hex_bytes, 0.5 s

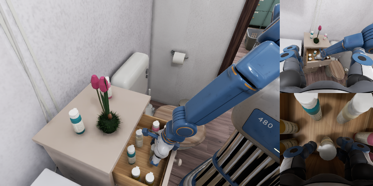R 66 584 333, -31 95 10, 31 0 95, 42, tips 0 -33 116, 16 31 117, -16 31 118. L 242 169 103, -69 21 70, 59 -40 70, 115, tips 0 72 116, 15 -71 117, -15 -71 117. Camera 1466, 1 65 76, 100 -1 0

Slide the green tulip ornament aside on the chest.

89481F6A08309127C0A0C800800800800800800800800800800800800800800800000800800800800800800800800800
